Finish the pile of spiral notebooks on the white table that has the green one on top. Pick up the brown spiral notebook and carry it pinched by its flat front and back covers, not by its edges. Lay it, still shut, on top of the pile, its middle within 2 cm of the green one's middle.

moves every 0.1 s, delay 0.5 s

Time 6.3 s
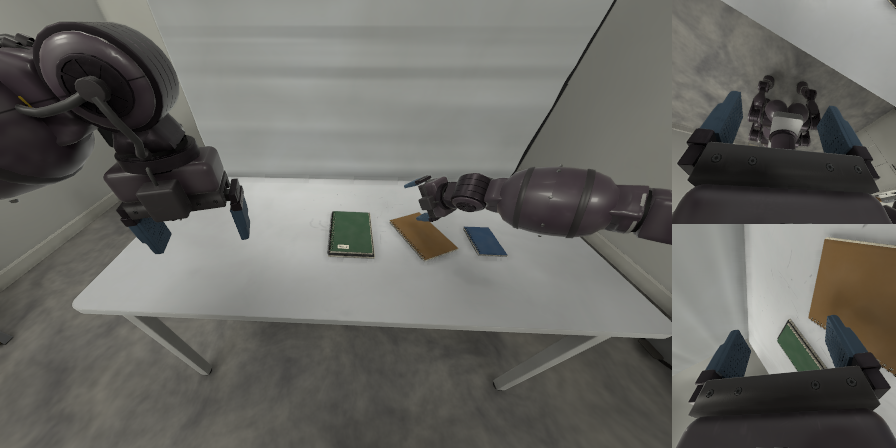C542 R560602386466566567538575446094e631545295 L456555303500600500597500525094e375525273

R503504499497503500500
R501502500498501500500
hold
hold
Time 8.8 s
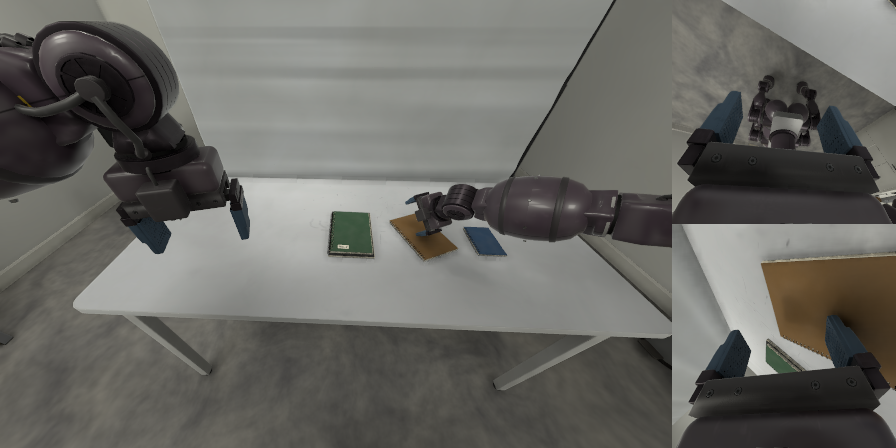C542 R563616385475576559529564429094e628548298 L456555303500600500597500525094e375525273

hold
R500501498
R501502490502500500500
R504504478503500500500
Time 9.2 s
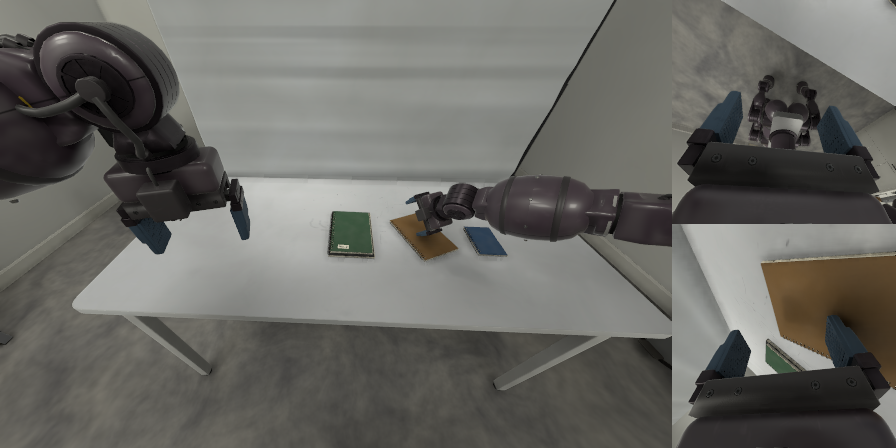C542 R563615385475577559529564429094e628547298 L456555303500600500597500525094e375525273

R507504465503501501500
R510504456504501501500
R510505450504501502500
R510506448504501502500
R510507448504501502500
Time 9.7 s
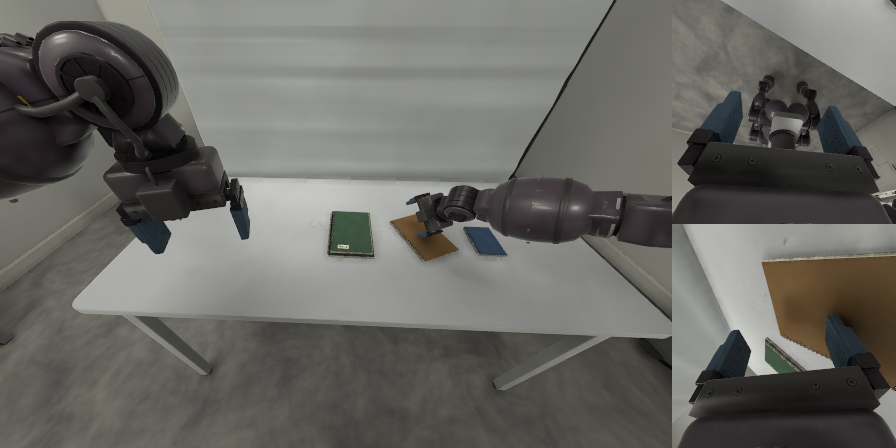C542 R563615381475575561529566431094e631547296 L456555303500600500597500525094e375525273

R511508447504501501500
R511509447504501501500
R512511446504501502500
R512512446504501502500
